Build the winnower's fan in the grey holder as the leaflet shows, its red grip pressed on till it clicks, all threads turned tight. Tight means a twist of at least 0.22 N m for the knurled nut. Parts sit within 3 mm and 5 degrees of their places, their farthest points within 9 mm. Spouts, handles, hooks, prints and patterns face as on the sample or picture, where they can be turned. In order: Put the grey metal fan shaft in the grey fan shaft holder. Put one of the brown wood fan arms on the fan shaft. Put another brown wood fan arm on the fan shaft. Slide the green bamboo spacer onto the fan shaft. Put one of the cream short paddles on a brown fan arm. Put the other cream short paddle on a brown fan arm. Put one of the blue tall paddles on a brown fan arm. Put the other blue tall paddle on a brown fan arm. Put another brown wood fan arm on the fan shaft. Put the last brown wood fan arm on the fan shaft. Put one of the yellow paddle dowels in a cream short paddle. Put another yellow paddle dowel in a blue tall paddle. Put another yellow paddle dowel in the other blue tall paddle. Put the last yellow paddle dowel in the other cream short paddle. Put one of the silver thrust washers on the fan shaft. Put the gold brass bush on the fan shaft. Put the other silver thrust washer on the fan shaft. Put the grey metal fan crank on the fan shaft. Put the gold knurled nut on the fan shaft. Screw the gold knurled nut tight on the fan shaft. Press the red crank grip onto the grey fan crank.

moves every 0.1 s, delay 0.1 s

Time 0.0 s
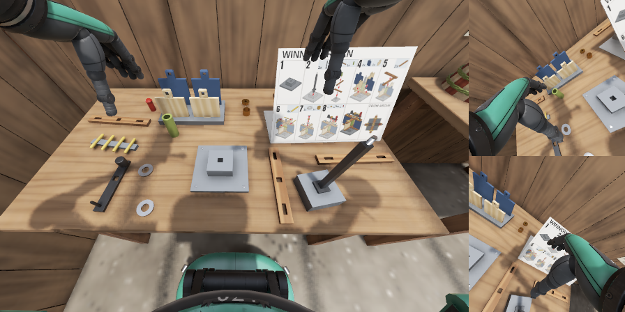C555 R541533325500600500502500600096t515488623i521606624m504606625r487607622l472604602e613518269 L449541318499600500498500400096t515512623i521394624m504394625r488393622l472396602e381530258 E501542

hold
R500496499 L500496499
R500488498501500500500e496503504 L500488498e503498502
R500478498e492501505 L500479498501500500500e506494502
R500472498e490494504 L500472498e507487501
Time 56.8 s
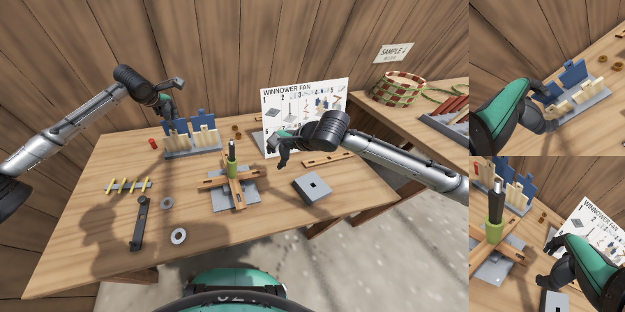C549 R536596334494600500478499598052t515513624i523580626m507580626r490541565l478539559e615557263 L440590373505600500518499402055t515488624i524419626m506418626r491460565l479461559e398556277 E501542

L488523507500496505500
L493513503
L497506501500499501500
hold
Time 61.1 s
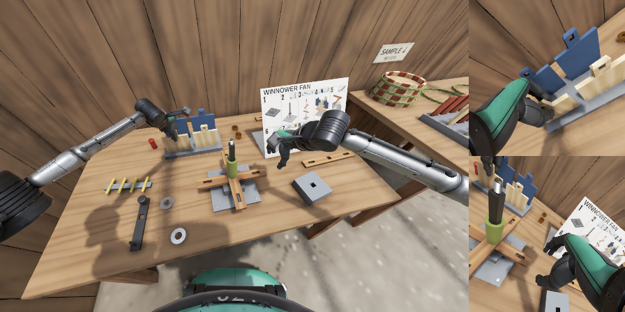C549 R536596334494600500478499598052t515513624i523580626m507580626r490541565l478539559e615557263 L436613376500600501523501403005t515467624i523447625m507447625r491460561l479460555e401562277 E501542

hold
L501497499t502478492i496511495r500499498l500499498
L501493499
L499486499500501500500
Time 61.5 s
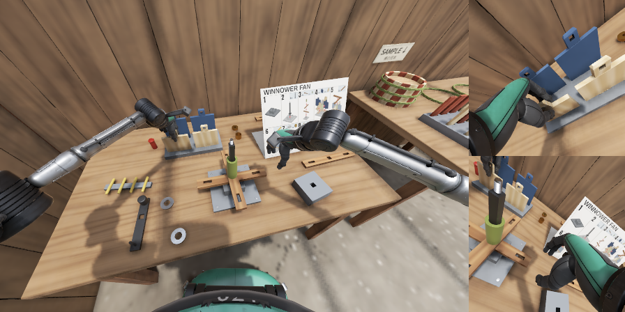C549 R536596334494600500478499598052t515513624i523580626m507580626r490541565l478539559e615557263 L436612376499600501523501403005t515467624i525448625m507447625r490460558l479460553e401562277 E501542

L498479498500503500500r500499499l500499499
L495474493500507500500
L491471487500512500500
L492471482500516500500t503478492r500499499
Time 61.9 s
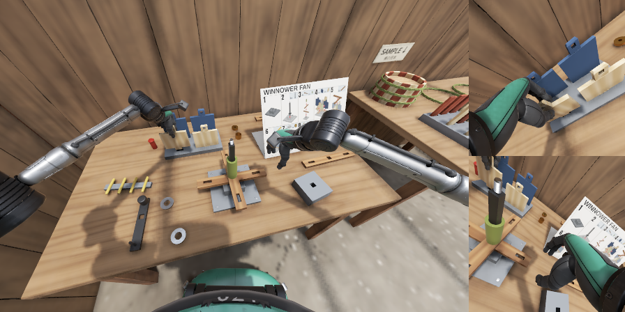C549 R536596334494600500478499598052t515513624i523580626m507580626r490541565l478539559e615557263 L435605375499600501518501402005t515467624i524448625m507447625r490459557l478459551e399559276 E501542

L495471479500518500500
L503473479499519500500
L513476481499519500500
L522481485500519500500e494491497
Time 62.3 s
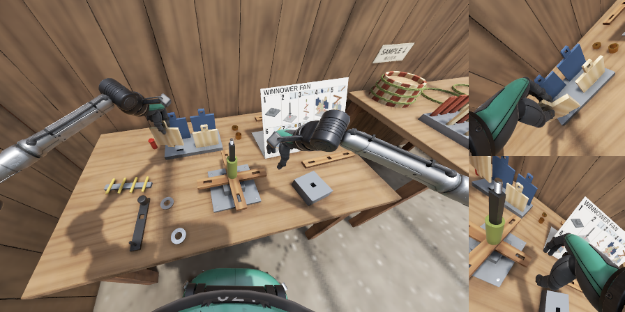C549 R536596334494600500478499598052t515513624i523580626m507580626r490541565l478539559e615557263 L433594367499600501494501400005t515467624i524448625m507447625r490458556l478458551e390554269 E501542

L527487488500519500500
L529491491499519500500
L531493494499519499500
L531495495500519499500
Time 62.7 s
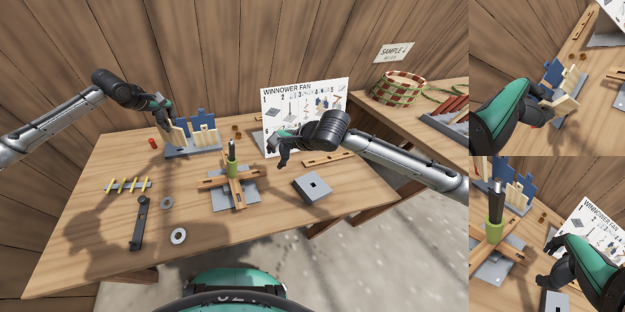C549 R536596334494600500478499598052t515513624i523580626m507580626r490541565l478539559e615557263 L443588362499600501468501405005t515467624i524448625m507447625r490458556l478458551e390552269 E501542

L531496495500519500500
L531497495500520500500
L531498496500520500500
L531499496500519500500
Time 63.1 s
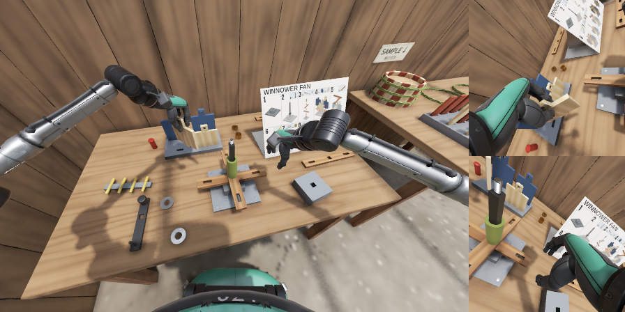C549 R536595334494600500478499598052t515513624i523580626m507580626r490541565l478539559e615557263 L456586360499600501443501418005t515467624i524448625m507447625r490458556l478458551e394553274 E501542

L532499495500519499500
L532499495500519499500
L533499494500519500500
L534500494500519500500
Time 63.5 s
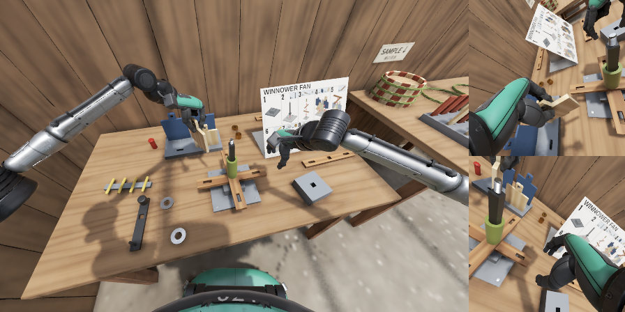C549 R536596334494600500478499598052t515513624i523580626m507580626r490541565l478539559e615557263 L469586358500600501423501436005t515467624i524448625m507447625r490458556l478458551e400555279 E501542

L535500493500519500500
L535501492500518500500e521499515
L535501491500517500500
L530503491500514500500
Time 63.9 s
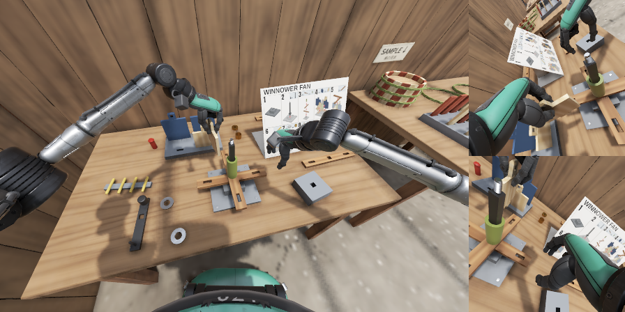C549 R536596334494600500478499598052t515513624i523580626m507580626r490541565l478539559e615557263 L483586356500600501409500459005t515467624i524448625m507447625r490458556l478458551e409556286 E501542

L523505492500511500500t504478492i497510496r499499500
L514508495500507500500
L506509498500504500500
L502507499
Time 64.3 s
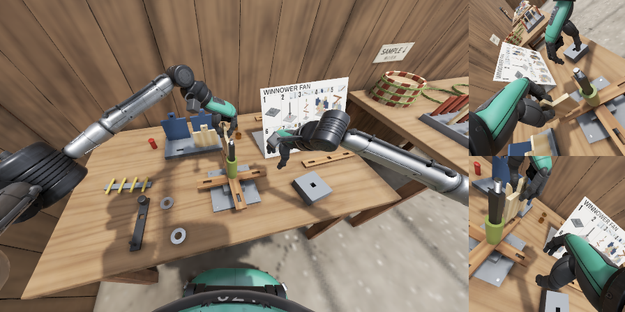C549 R536596334494600500478499598052t515513624i523580626m507580626r490541565l478539559e615557263 L493588353500600501403500474005t516467624i524447626m507448625r490457556l478458551e415557289 E501542

L500504499
hold
hold
L500499500
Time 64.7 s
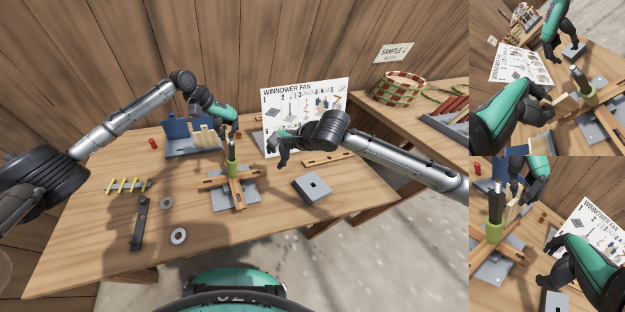C549 R536596334494600500478499598052t515513624i523580626m507580626r490541565l478539559e615557263 L494591353500600501403500476005t517467624i524447626m507448625r489457556l478458551e415558289 E501542

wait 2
L500501500499501499500
L500503500499502499500
L499506501499503499500
L499507501499503499500
L499507500499502499500
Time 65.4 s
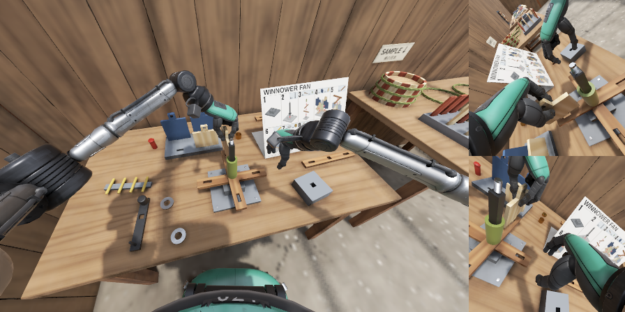C549 R536596334494600500478499598052t515513624i523580626m507580626r490541565l478539559e615557263 L494592353501600500402501478005t517467624i524447626m507448625r489457556l478458551e416558289 E501542

L500506499
L500506500
L500504500
L500502500
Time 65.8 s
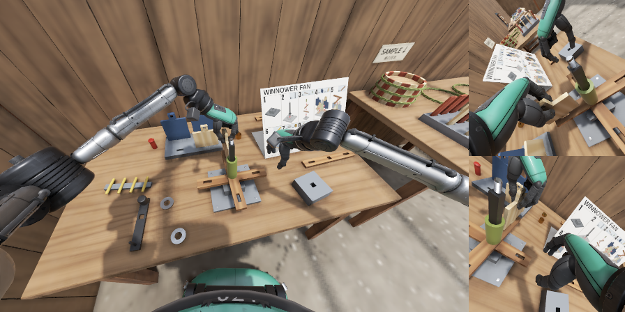C549 R536596334494600500478499598052t515513624i523580626m507580626r490541565l478539559e615557263 L494595353502600499402502480005t517467624i524447626m507448625r489457556l478458551e417559289 E501542

hold
hold
hold
L500501501499501500500t503467485i496517492m498515491
L499502503497501499500t505456475i494523488m497521486
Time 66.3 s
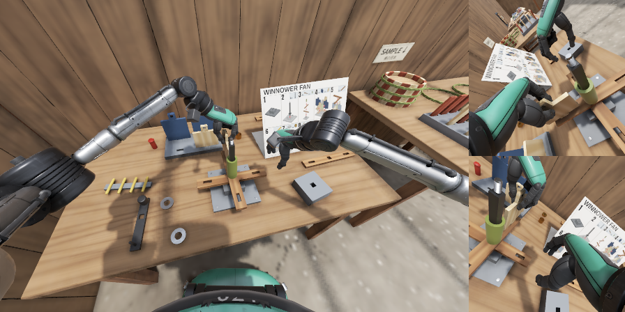C549 R536596334494600500478499598052t515513624i523580626m507580626r490541565l478539559e615557263 L494595353502600499402502480005t516467624i523447626m507448625r489457556l478458551e417560288 E501542

L499503504496501499500t506456474i494524487
L500504505495500499500t506455474i494525487
L500504505495500499500t506456474
L499505505496500499500m498522486
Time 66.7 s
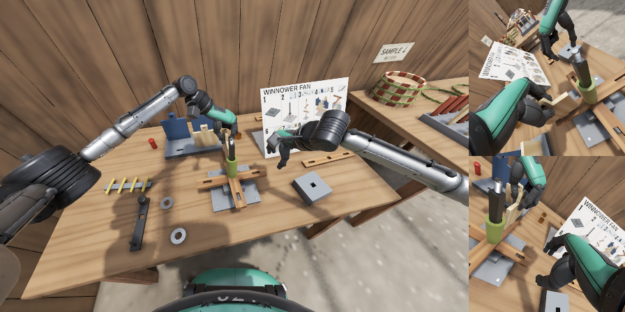C549 R536596334494600500478499598052t515513624i523580626m507580626r490541565l478539559e615557263 L493597355503600493402502480003t516466624i524447626m506448625r489457556l478458551e419559290 E501542

L499506503497500499500
L499507502
L500508500
L500509500
